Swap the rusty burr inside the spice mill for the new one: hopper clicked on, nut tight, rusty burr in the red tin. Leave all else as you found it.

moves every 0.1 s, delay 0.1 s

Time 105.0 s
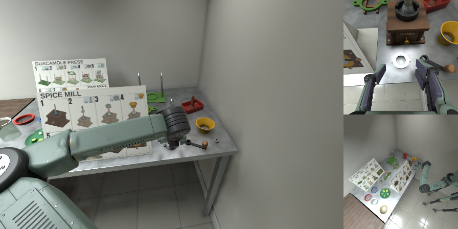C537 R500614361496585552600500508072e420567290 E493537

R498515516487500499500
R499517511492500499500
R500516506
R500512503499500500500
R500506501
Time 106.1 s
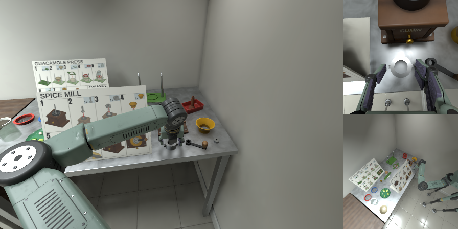C537 R500623367497593537600500509066e425570297 E493537

hold
hold
hold
hold
hold
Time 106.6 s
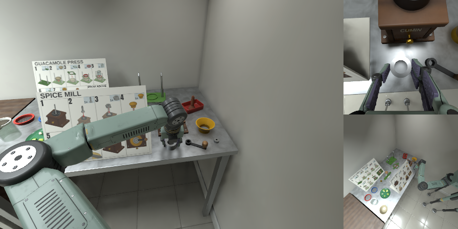C537 R500623367497593537600500509052e425570297 E493537

hold
R500491500
R500480500
R499466501499500500500
R500456503498500500500
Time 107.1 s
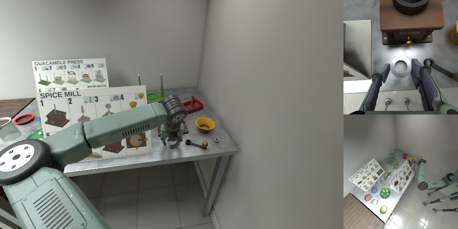C537 R500620367497593537600500509052e425568297 E493537

R501448506497500499500
R501445510497500499500
R500445515496500500500
R500448519496500500500
R501449526496500500500
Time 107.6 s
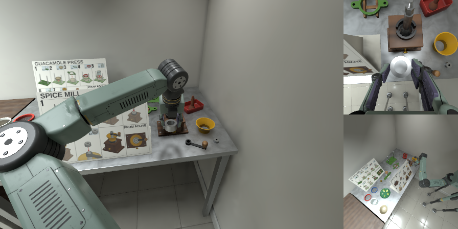C537 R500594371498595532600500508052e430556300 E493537

R501454531496500499500
R502462537497500500500
R501470542497499500500
R501483541498499500500
R501496537499500500500
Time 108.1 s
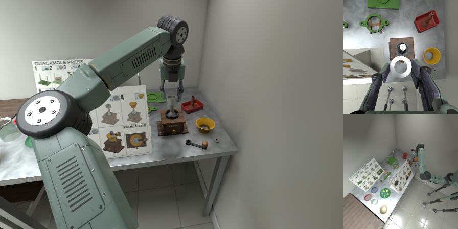C537 R500572388499597523600499509052e445545310 E493537

R501509527
R500519517500500500500
R499529508
R500537503e490521503
R500541500e488523502
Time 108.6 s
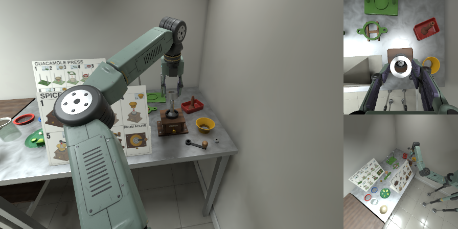C537 R501577400499598521600499509052e453548317 E493537

R500539500
R499530500
R500521500
R501510499
R501503499
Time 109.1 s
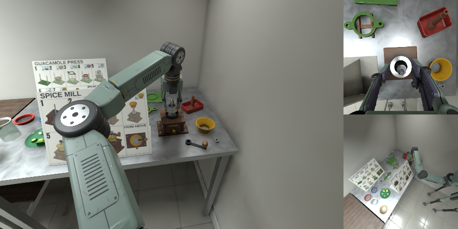C537 R501595401499598522600499509052e448557317 E493537

hold
hold
R500502500
R500504500
R499504500
R499502500
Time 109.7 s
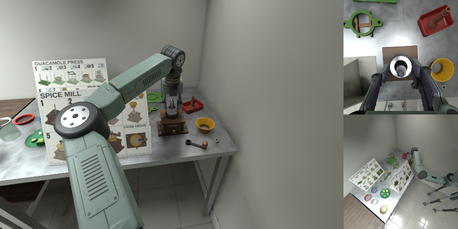C537 R501597401499598522600499509052e448558317 E493537

R500501500
R500501501
R500501502
R500500502501500501500
R500500502
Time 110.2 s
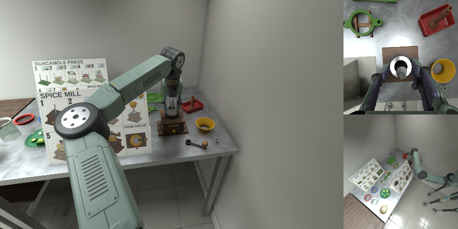C537 R501598401499598522600499509052e448558317 E493537

R499500501503500501500
R499501500506500500500
R500501498508500501500
R500501497508500501500
R500502496507500502500
